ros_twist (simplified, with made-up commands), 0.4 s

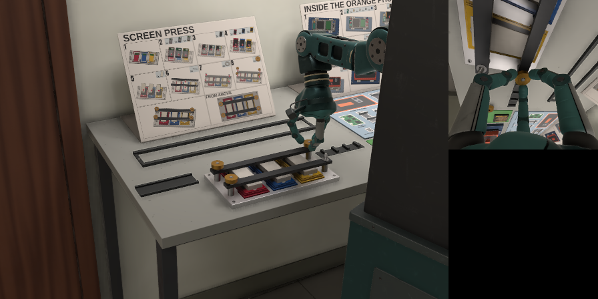R 203 470 924, 10 15 -98, 53 83 18, 25, tips 0 -21 153, 17 10 152, -19 11 153. Base. Camera -906 -304 1596, 64 62 -46, 70 -72 1

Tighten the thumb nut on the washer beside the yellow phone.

twist: {linear: {x: -0.001, y: -0.001, z: 0.000}, angular: {x: 0.00, y: 0.00, z: -0.02}}
gripper: {position: 0.003}
thumb: {thumb_x: 0.000, thumb_y: 0.040, thumb_z: -0.024}
index: {index_x: -0.046, index_y: -0.028, index_z: -0.039}
middle: {middle_x: 0.047, middle_y: -0.026, middle_z: -0.039}
cmd_vel: {linear: {x: 0.000, y: 0.000}, angular: {z: 0.000}}
